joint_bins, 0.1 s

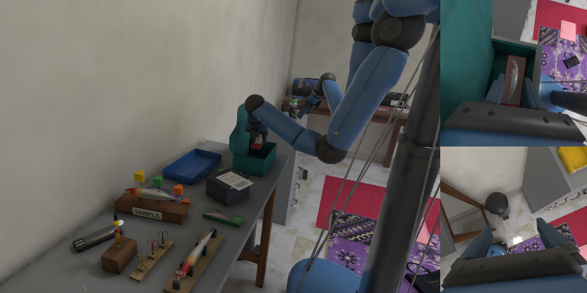R joints 69 -5 127 19 -100 137, 296 -540 993, 41 -21 -89, -35 -94 6, 94. L joints -26 11 101 32 -96 119, 461 -96 969, -5 -57 -82, -100 9 0, 39. Torso joints 757. Base. Camera 290 1066 1402, 27 -89 -38, -95 -30 4

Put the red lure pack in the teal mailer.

128 128 128 128 128 128 255 127 128 128 128 129 128 102 128 128 128 128
